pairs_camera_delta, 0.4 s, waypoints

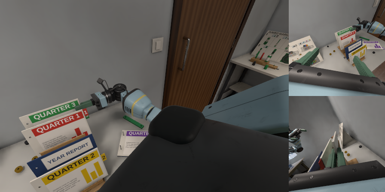R -300 51 596, -84 34 -43, -52 -24 82, 6. L -422 184 150, -8 -17 98, 95 27 13, 110. Base. Head -53 38. Camera 620, 0 -78 -62

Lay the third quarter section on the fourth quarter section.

R: position x=+3 y=-29 z=-22 rotation rx=-0.5 ry=-0.2 rz=+0.0 grip=-5 | L: position x=+0 y=+0 z=+0 | base forward=+0 left=+0 turn_left=+0.0
